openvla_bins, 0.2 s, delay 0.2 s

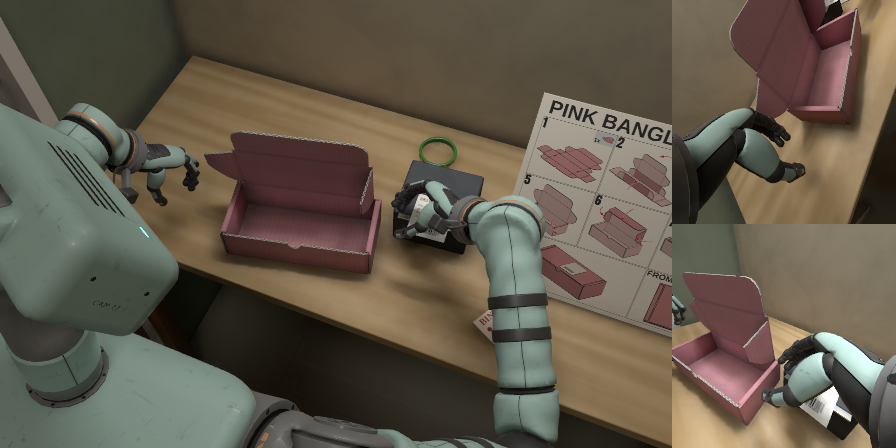R 96 -9 1027, -66 39 64, 3 -84 54, 39, tips 13 13 105, 18 65 105, 3 65 105. L -251 -51 1083, -2 60 80, -74 53 -41, 36, tips 13 -15 105, 17 -64 106, 4 -64 105. Base. Camera 1743, -5 -55 -83

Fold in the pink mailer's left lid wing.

118 140 124 129 150 109 123 128 128 128 128 128 128 128 128 128 128 128 128 128 128 128 114 128 128 128 128 128 128 128 128 128 128 128 128
